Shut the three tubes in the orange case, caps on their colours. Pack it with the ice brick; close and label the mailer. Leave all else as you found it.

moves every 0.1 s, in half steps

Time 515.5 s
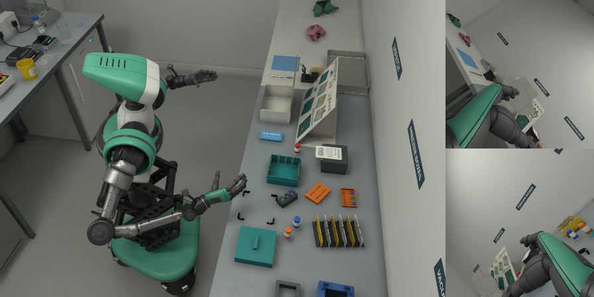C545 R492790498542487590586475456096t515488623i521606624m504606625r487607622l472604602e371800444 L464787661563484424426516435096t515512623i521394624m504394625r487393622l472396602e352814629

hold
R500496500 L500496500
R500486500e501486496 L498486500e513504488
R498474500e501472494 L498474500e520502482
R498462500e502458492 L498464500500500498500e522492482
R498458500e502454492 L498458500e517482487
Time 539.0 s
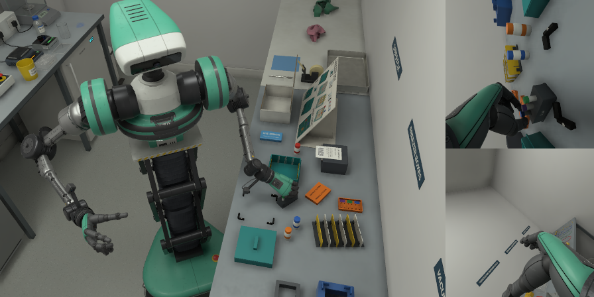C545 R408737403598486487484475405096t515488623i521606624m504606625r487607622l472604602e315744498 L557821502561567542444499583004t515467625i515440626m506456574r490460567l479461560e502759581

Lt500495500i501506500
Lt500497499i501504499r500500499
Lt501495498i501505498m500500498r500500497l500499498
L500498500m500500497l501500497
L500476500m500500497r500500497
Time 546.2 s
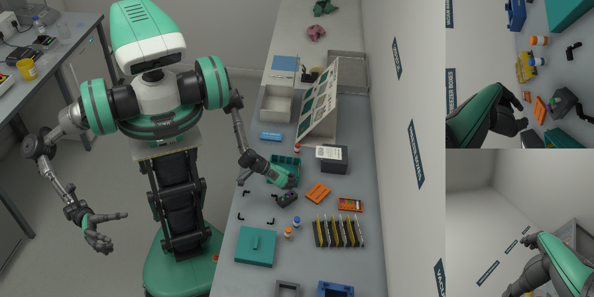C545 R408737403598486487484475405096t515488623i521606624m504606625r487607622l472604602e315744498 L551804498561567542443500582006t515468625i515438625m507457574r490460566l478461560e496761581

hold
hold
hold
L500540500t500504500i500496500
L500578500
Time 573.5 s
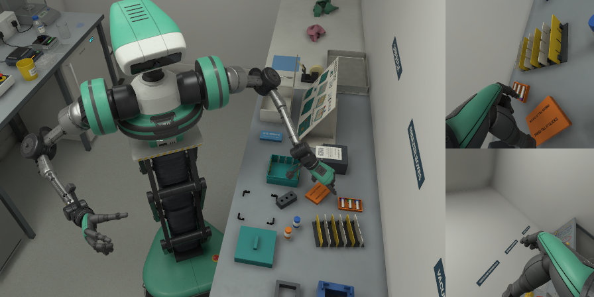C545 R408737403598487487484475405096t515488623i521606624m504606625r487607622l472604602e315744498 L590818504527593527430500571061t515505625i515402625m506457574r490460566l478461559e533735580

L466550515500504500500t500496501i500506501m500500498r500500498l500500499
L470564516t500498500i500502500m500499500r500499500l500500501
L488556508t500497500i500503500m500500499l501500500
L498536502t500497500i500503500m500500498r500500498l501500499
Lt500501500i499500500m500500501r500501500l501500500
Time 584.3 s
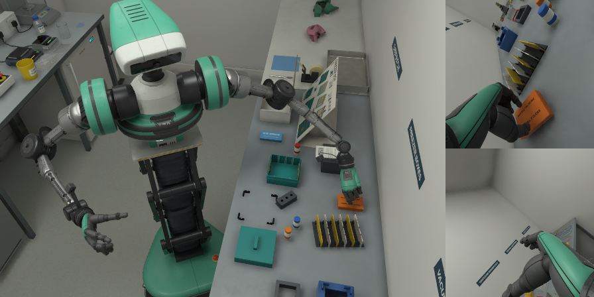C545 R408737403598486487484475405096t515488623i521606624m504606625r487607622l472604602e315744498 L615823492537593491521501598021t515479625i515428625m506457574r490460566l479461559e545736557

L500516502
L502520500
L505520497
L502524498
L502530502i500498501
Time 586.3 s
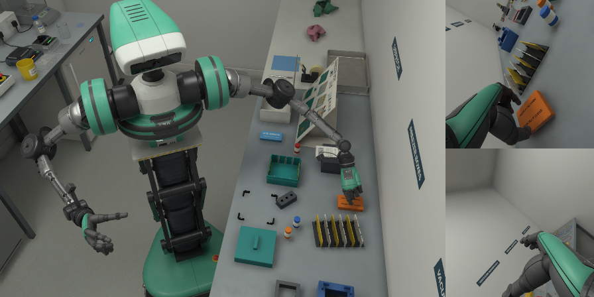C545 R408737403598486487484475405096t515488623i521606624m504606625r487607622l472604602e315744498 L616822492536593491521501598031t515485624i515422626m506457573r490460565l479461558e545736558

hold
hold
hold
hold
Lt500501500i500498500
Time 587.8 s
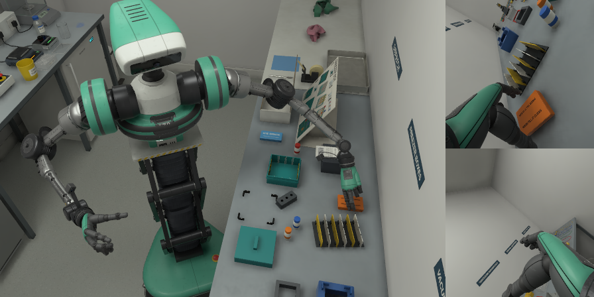C545 R408737403598486487484475405096t515488623i521606624m504606625r487607622l472604602e315744498 L615822492536593491521501598096t515510624i523394624m506394625r490460566l479461560e545736558

L500516498i500510501m500510500
L502522498i500506500m500506500
L504524499502500498500t500498500i500501500m500501500
L502526498i500501500m500502500
L500524498
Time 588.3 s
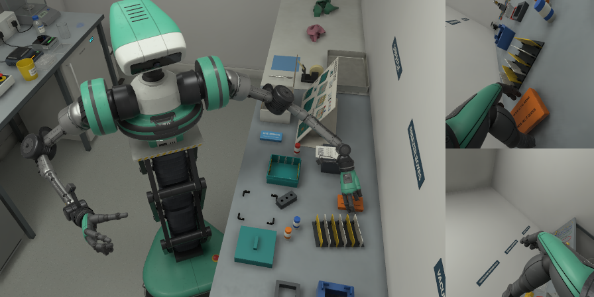C545 R408737403598487487484475405096t515488623i521606624m504606625r487607622l472604602e315744498 L616828491537593492521500598085t515502624i523403625m506402625r490460566l479461560e544740554

L500518498
L500508500
hold
hold
hold
Lt500496500i501504500m500503500
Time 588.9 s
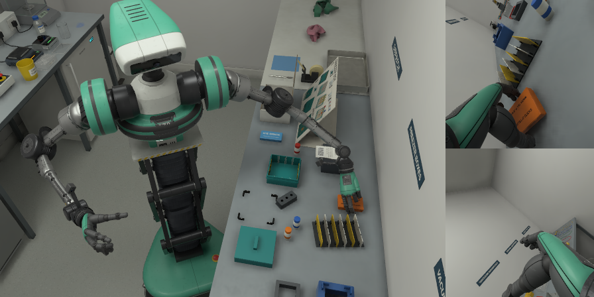C545 R408737403598486487484475405096t515488623i521606624m504606625r487607622l472604602e315744498 L616830491537593492521500598083t515502624i523404625m506404625r490460566l479461560e543742552

Lt500494500i501505500m500505500
Lt500494500i500505500m500505500
Lt500494500i500505500m500505500
Lt500494500i500505500m500505500
Lt500494500i500505500m500505500
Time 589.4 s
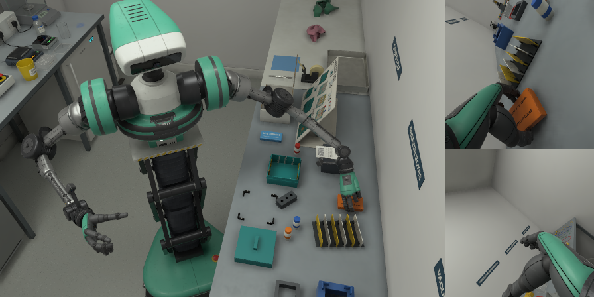C545 R408737403598486487484475405096t515488623i521606624m504606625r487607622l472604602e315744498 L616830491537593492521500598066t515493624i524412625m506412625r490460566l479461560e543742552

Lt500495500i499500500m500505500
Lt500500501i500499500m500505500
Lt500495500i500503500m500502500
Lt501486499i500508500m500505499r500500497l500500498
Lt501478498i499511500m500508499
Lt501479498m500510499r500500497l501500497
Lt501479497i499512499m500511498r500500497l501499497
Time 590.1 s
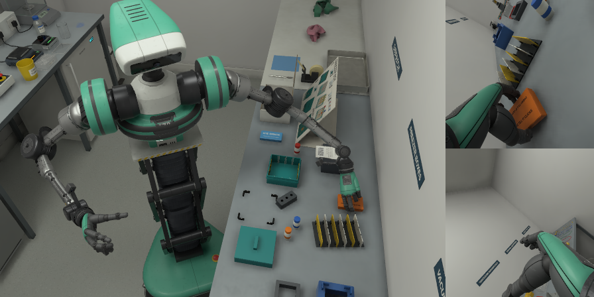C545 R408737403598487487484475405096t515488623i521606624m504606625r487607622l472604602e315744498 L616830491537593492521500598061t515490624i524414625m506414625r490460563l479461558e543742552

hold
L500494500r500500497l500500498
L500472500r500500497l500500498e510474521
L502450500e518454532
L500436500m500510499r500499497l500499498
L498442500
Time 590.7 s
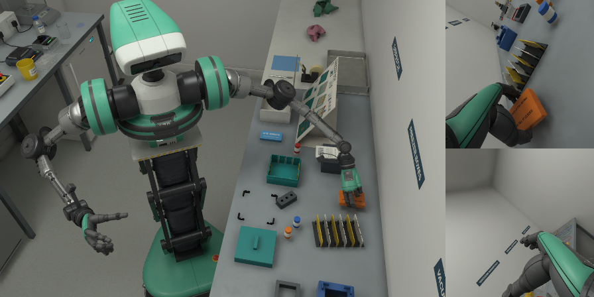C545 R408737403598487487484475405096t515488623i521606624m504606625r487607622l472604602e315744498 L616822492537593492521500598061t515490624i524415625m506414625r491460559l479460553e546734557

L498462498
Lr499499499l500499498
hold
hold
Lr500499499
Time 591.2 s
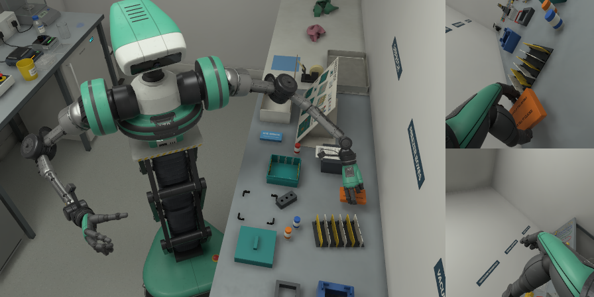C545 R408737403598487487484475405096t515488623i521606624m504606625r487607622l472604602e315744498 L616817491537593492521500598061t515490624i524415625m506414625r490458557l478459551e547730559

hold
L498498500
R500528492512504511500 L471488494500514500500
R499566477528508524500 L433474488500532500500
R496592472540510535500 L406462482500546500500
R489600477543512538500 L398460480500550500500
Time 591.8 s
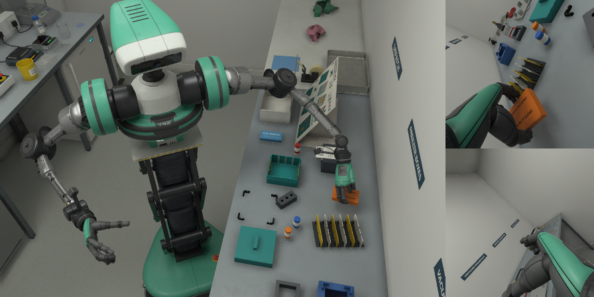C545 R408749400598503482483488402096t515488623i521606624m504606625r487607622l472604602e315743498 L605813489535593486538500592061t515490624i524415625m506414625r490458556l478459551e546726565

R483600486543512540500 L398460480498550500500
R477600491541512539500 L397460482498550500500e480504537
R487592495532504544500 L399460483500550502500e477516530
R502584498519494547500 L402460481500550502500e477526522
R523568497500480547500 L402460481500550500500e482520517
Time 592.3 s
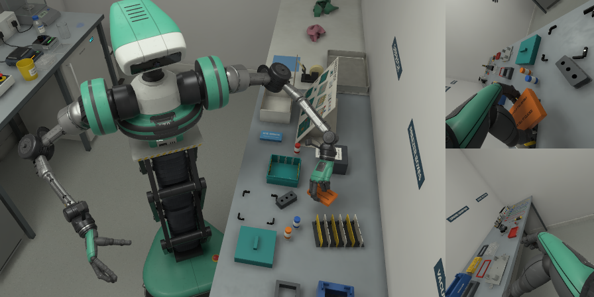C545 R405774398589542484478509403096t515488623i521606624m504606625r487607622l472604602e314741494 L580803484526592472573500568061t515490624i524415625m506414625r490458556l478459551e542727573

R536552495489470543500 L400460479500550500500e486520509
R542538497481462539500 L400460479500550500500e494514501
R539532498479460539500 L400460479500550502500
R537530498478460536500 L400462481500550502500
R537526500476458534500 L400460479500550502500
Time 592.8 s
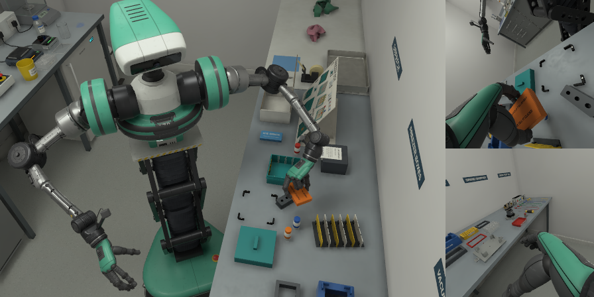C545 R413786398574568499504494400096t515488623i521606624m504606625r487607622l472604602e316735477 L557794479513592464594500535061t515490624i524415625m506414625r490458556l478459551e540729574

R535522499475458531500 L403460477500550500500e523478476
R533520499475456531500 L402460479500550500500e529470469
R531518500475456529500 L400460479500550500500e533464462
R527516500475456529500 L401458477500550502500e535460450
R523514497474456527500 L401460477500550502500e540442437
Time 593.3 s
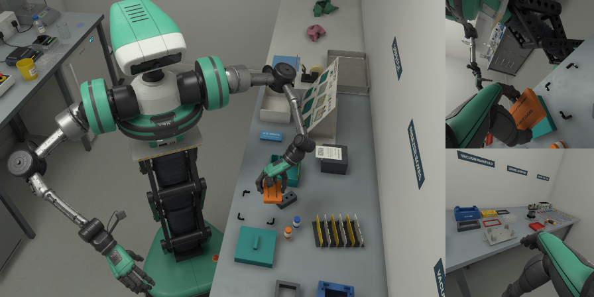C545 R421792398549587507548480415096t515488623i521606624m504606625r487607622l472604602e321733465 L529783473495592461599500488061t515490624i524415625m506414625r490458556l478459551e548721566

R524512495472454525500 L403460477500550502500
R518510494472454525500 L403460477500548500500
R516508493470454524500 L405460478498548500500e525368385
R512506490471456522500 L428470483498534500500
R510504490471456522500 L463486492500516502500
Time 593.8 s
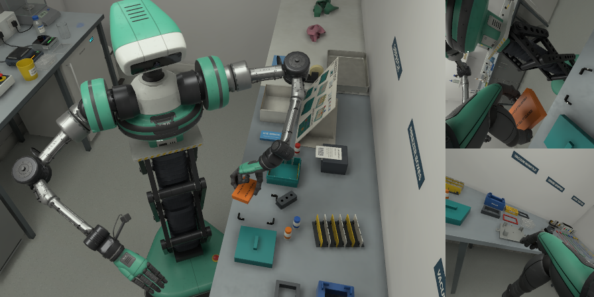C545 R425796396528596500581477446096t515488623i521606624m504606625r487607622l472604602e328734458 L505774468481592466586499450061t515490624i524415625m506414625r490458556l478459551e555695542

R509500488469454522500
R509498488469454520500
R507496485470454518500
R504494482470454518500
R499492477470454518500
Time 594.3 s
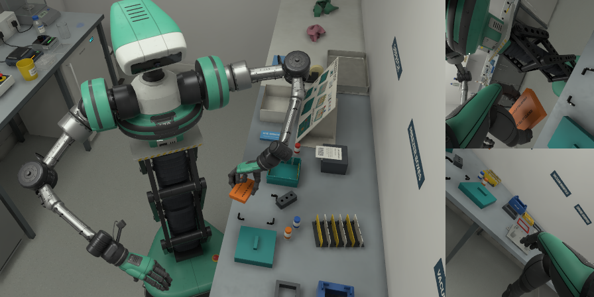C545 R426795391514597482598484488096t515488623i521606624m504606625r487607622l472604602e333735454 L504773468480592466586500449061t515490624i524415625m506414625r490458556l478459551e555695541

R497490475470454518500
R495486474468454516500
R495486474468454516500
R496490481477466511500
hold
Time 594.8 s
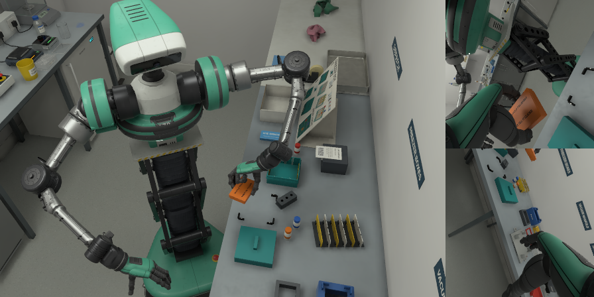C545 R425792385512592463596499528096t515488623i521606624m504606625r487607622l472604602e338735450 L504773468480592466586500449061t515490624i524415625m506414625r490458556l478459551e555695541

R500498498498496502500
hold
hold
B499501501
B494506508
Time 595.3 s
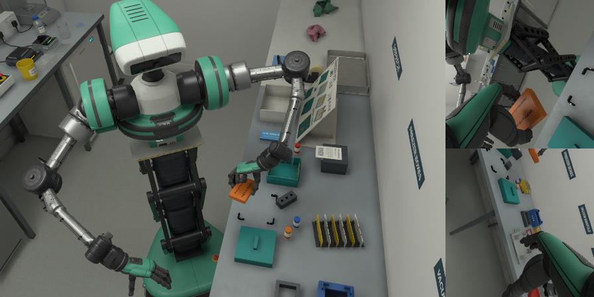C545 R425792384512592462595500530096t515488623i521606624m504606625r487607622l472604602e338735450 L504773468480592466586500449061t515490624i524415625m506414625r490458556l478459551e555695541

R500500502 B486513519
B478521530
L506498511 B472526537
B469529540
B470527539
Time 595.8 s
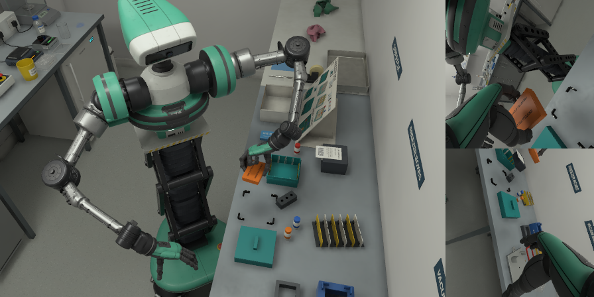C545 R446792398515592464592500539096t515488623i521606624m504606625r487607622l472604602e352735454 L516773490483592465591500458061t515490624i524415625m506414625r490458556l478459551e559694567

B476523533
B484516523
B493508511
hold
B500499500
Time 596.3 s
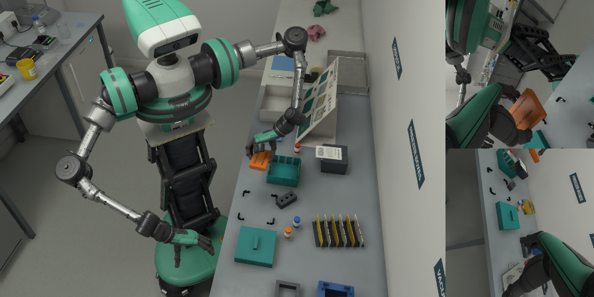C545 R459792409518592465589500546096t515488623i521606624m504606625r487607622l472604602e362735459 L522773505486592463593500464061t515490624i524415625m506414625r490458556l478459551e560695586

B499500501
B498502502
B497503503
B497503504
Li500510500r500499500 B497503504
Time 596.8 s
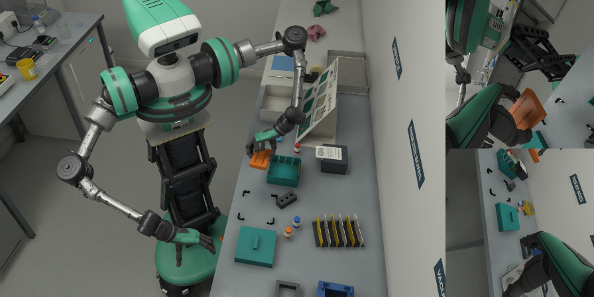C545 R460792411518592465589500546096t515488623i521606624m504606625r487607622l472604602e363735459 L523773507486592463594500465061t515490624i524415625m506414625r490458556l478459551e560694588

B497503505
B496504505
B496504506
B495505506
B495505507
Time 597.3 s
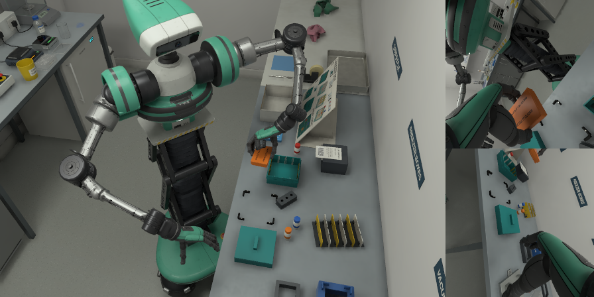C545 R464792414519592466588500548096t515488623i521606624m504606625r487607622l472604602e365735460 L524773512487592463594500467061t515490624i524414625m506414625r490457556l478459551e560694593

B494506508
B494506508
B494506509
B494506509
B493507510
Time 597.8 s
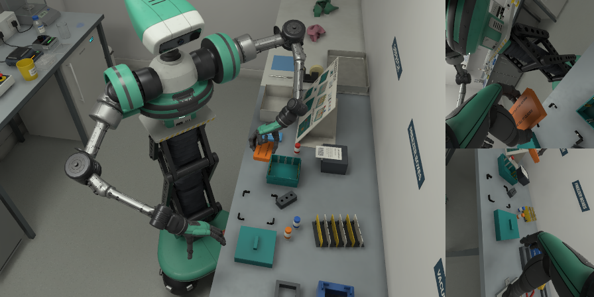C545 R468792418520592466586500551096t515488623i521606624m504606625r487607622l472604602e369735462 L527773518488592463595500470061t515490624i524414625m506414625r490457556l478459551e560694600

B492507510
B492507510
B493507510
B493508510
B492508511
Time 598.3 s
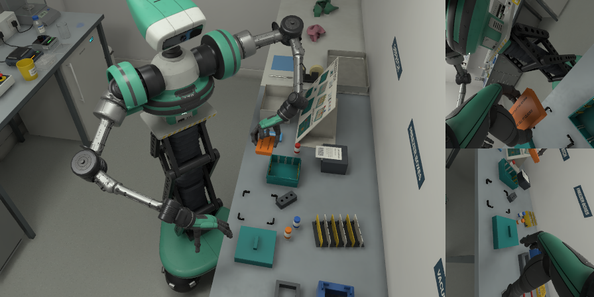C545 R475792425521592467584500554096t515488623i521606624m504606625r487607622l472604602e374735465 L529773527489592462596500473061t515490624i524414625m506414625r490457556l478459551e559694610

B491508511
B492508512
B492508512
B492508512
B491508511
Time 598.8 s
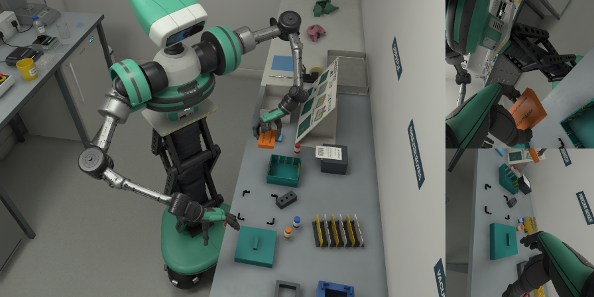C545 R482792432523592468582500557096t515488623i521606624m504606625r487607622l472604602e379735468 L532773536491592462597500477061t515490624i524414625m506414625r490457556l478459551e558694620

B491509511
Lt502479497m499511498 B491509511
B492508512
B492508512
B492508512
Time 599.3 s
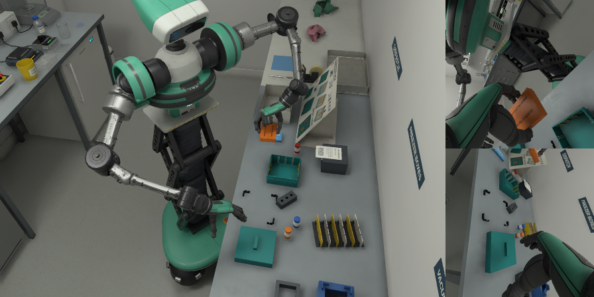C545 R488792440524592469579500561096t515488623i521606624m504606625r487607622l472604602e384735471 L534773546493592461598500481061t516490624i524414625m506414625r490457556l478459551e557694631

B492508511
B492507510
B492508510
B492508510
B493507510
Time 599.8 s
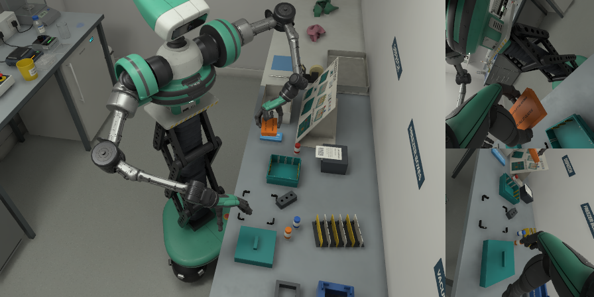C545 R493792447525592470577500564096t515488623i521606624m504606625r487607622l472604602e388735475 L535773555494592461599500485061t516490624i524414625m506414625r490457556l478459551e555694641

B493506510
B494506509
B494507509
B494506508
B494506508
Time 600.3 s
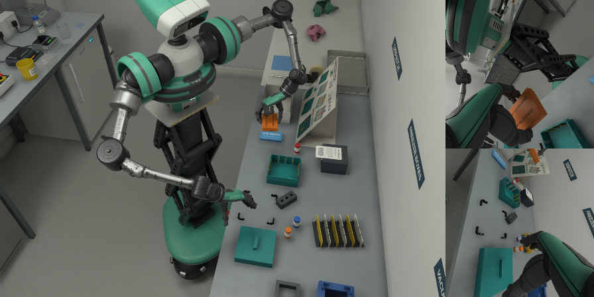C545 R498792453526592470575500566096t515488623i521606624m504606625r487607622l472604602e392735477 L536773562495592461599500488061t516490624i524414625m506414625r490457556l478459551e553694649

B495505507
B495505507
B495504506
Lt500479498i499511500 B496504506
B497504505
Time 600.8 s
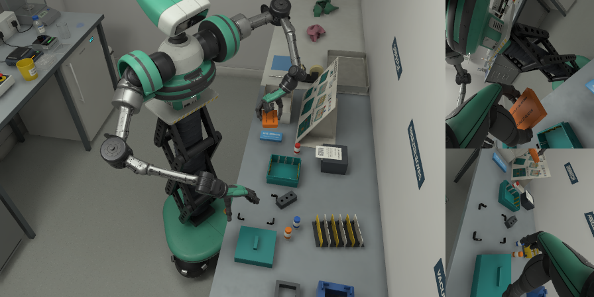C545 R501792458527592471574500568096t515488623i521606624m504606625r487607622l472604602e394735480 L537773567496592461600500490061t516490624i524414626m506414625r490457556l478459551e552694654

B497503505
B497503503
B498502503
B498502502
hold
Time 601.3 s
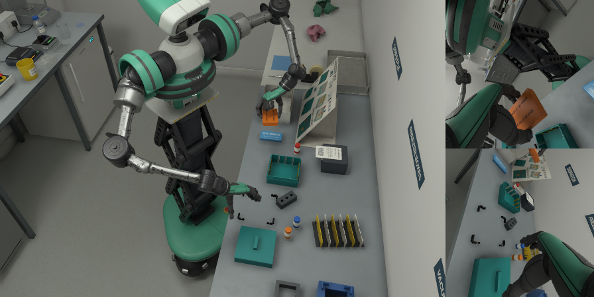C545 R502792460527592471573500568096t515488623i521606624m504606625r487607622l472604602e396735481 L537773570497592461600500491061t515490624i524415626m506415625r490457556l478459551e551694658

B499501501
B499501502
B495505508
B487512517
B479520528
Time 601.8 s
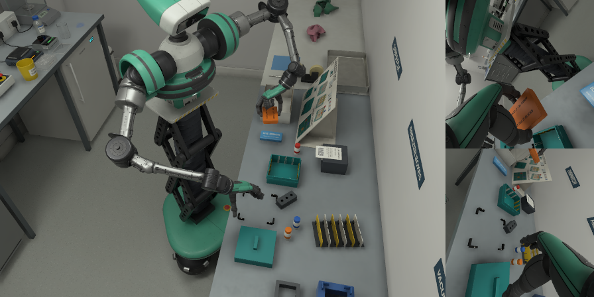C545 R505793463528592472571500570096t515488623i521606624m504606625r487607622l472604602e398735483 L537773574497592461600500494061t515490624i524415626m506415625r490457556l478459551e549694663

B472526536
B470529541
B470528539
B475523534
B482516524
